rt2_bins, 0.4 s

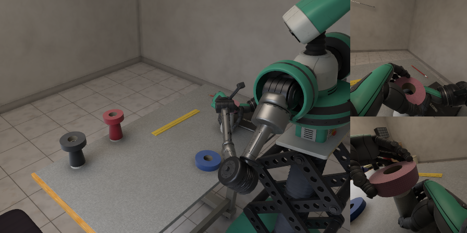R 356 27 793, -9 82 -57, 98 18 11, 50, tips 15 13 124, 21 77 125, 4 79 126, -13 78 121, -28 74 109. L 354 24 899, -5 -77 -64, -97 20 -16, 79, tips 16 1 126, 21 -89 126, 4 -99 126, -13 -95 121, -28 -92 108. Camera -307 1108 1615, 57 -62 -53, -73 -68 1

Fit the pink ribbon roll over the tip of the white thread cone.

0 128 128 128 128 128 128 161 128 128 128 128 128 128 128 128 128 128 128 128 128 128 128 127 127 119 128 128 128 83 127 127 128 128 128 128 128 128 128 128 129 128 128 128 128
